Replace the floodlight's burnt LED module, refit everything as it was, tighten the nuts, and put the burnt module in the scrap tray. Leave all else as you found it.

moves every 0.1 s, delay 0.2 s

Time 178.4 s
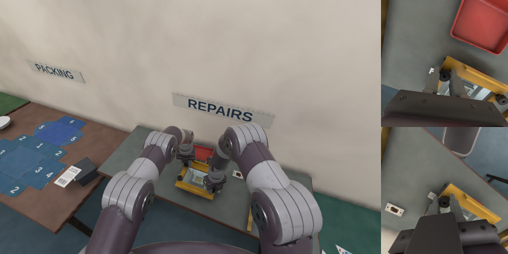C544 R527701346500600499408499460026e533579319 L494702383500600499599500490026e477599332

R501499498501446499500 L500499498501443499500
R500500498501445499500 L500500498500442500500
R499499499500446500500 L500499499500441499500
R499499500500446500500 L500499500500441499500
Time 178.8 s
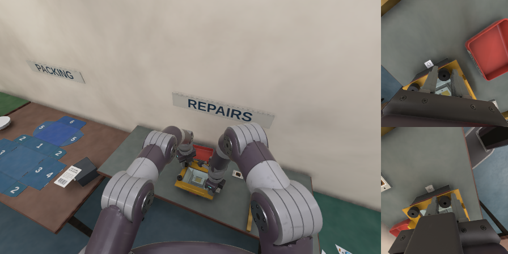C544 R527701347500600500452500412032e533579319 L494702383500600500582499557032e477599332

R500499499500446499500 L499499499500442499500
R500499499500446499500 L500499498500442499500
R500499499500446499500 L500499498499442499500
R500499499500446500500 L500499499499442500500
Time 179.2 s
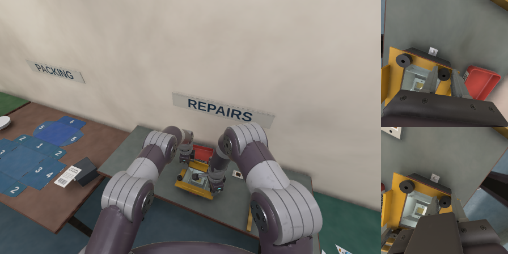C544 R527701347500600500533500406032e533579319 L494702383501600501507499600032e477599332

R500499499500446500500 L499499499500441500500
R500500499500446499500 L500499499500441499500
R500499499500445499500 L500499499500442499500
R500499499500445499500 L499499498500442499500
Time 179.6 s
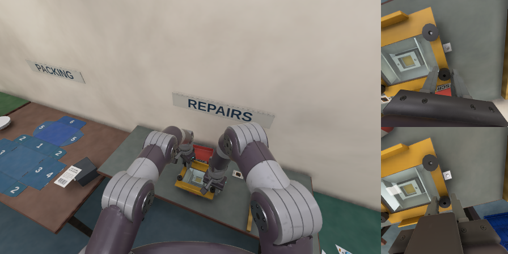C544 R527701347500600500592500461032e533579319 L494702384500600500426500567032e477599332

R500499498500446499500 L500499498500442499500
R500499498500446499500 L500499499500442499500
R500499499500446500500 L500499499500442499500
R500499499500446500500 L500499499500441499500
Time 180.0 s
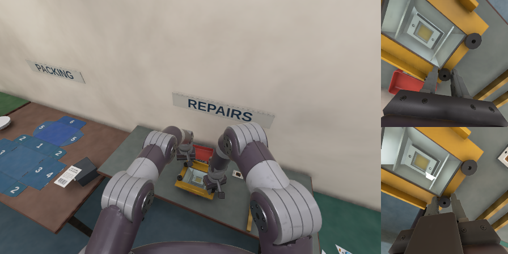C544 R528701347500600500590499543032e533579319 L494702384500600500401500484032e477599332

R500499499500446499500 L500499499500441500500
R500499499500446499500 L500499499500442500500
R499500499500445499500 L499499499500442499500
R500500498500445499500 L499499498500442499500
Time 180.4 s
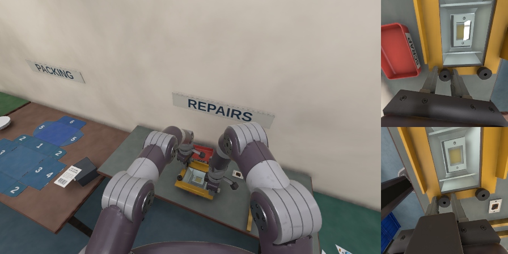C544 R528701347500600500539500592032e533579319 L494702384500600500442500419032e477599332

R500499499500446499500 L500499498500442499500
R500499499500446500500 L500499499500441499500
R500499498500446500500 L500499499500441499500
R500499499500446499500 L500499499500446500500
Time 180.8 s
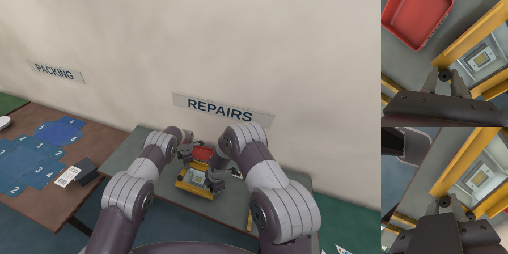C544 R528701347501600500448500586032e533579320 L494702383500600500538500407032e477599332

R500499499500446499500 L500499499500467500500
R500499499500449500500 L500499499500489500500
R500499499500469500500 L499499498
R499499499500490500500
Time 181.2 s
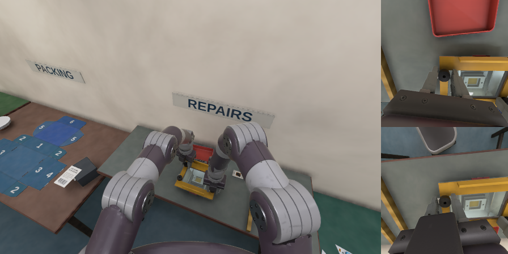C544 R528701347501600500402501520032e533579320 L494702384500600500585500448032e477599332

R499499499
hold
R500499499500500500467 L500499499501500500467
hold
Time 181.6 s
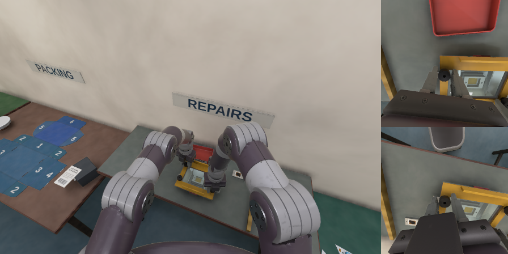C544 R527701347500600500400500502032e533579320 L494702383500600500585500448032e477599332

L500499499500500500500
hold
R500499499501504500500 L500499499500504500500
R500499499501525500500 L500499499500525500500
R500499499501547500500 L500499499500547500500
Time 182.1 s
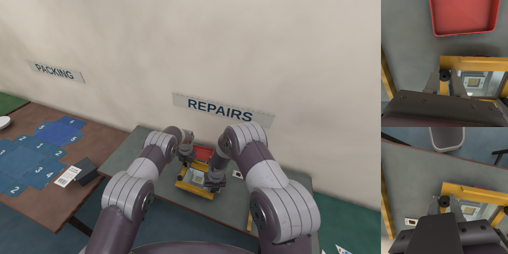C544 R527701347500600500400500502026e533579320 L494702384500600500585500448027e477599332

R500499499501557501500 L500499499500556501500
R500499499501558501500 L500499499501558501500
R500499499501558501500 L500499499501559501500
R500499499501559501500 L500499499501559501500
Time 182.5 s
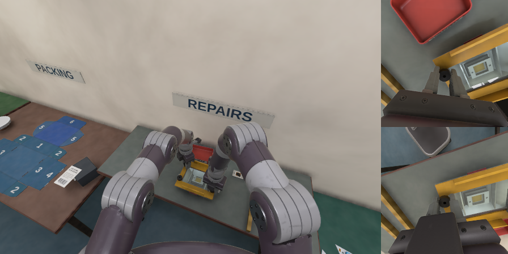C544 R527701347501600499412501548026e533579320 L494702383501600500551500414027e477599332

R500499499501559501500 L500499500501558501500
R500499499501559501500 L500499500501558501500
R500499499501558501500 L500499500502559501500
R500499499501558501500 L500499500502559501500
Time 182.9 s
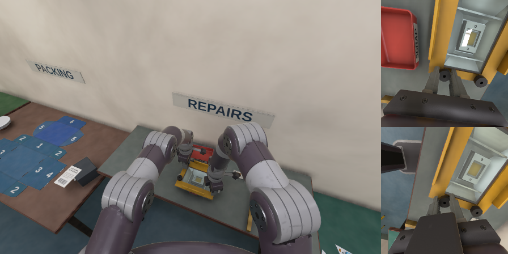C544 R528701347501600499495501600026e533579320 L494702383501600499455500411027e477599332

R500499499502559500500 L500498500502558501500
R500499499501559500500 L500498500502558501500
R500499499501558500500 L500498500501559501500
R500499500501558500500 L500498500501559501500
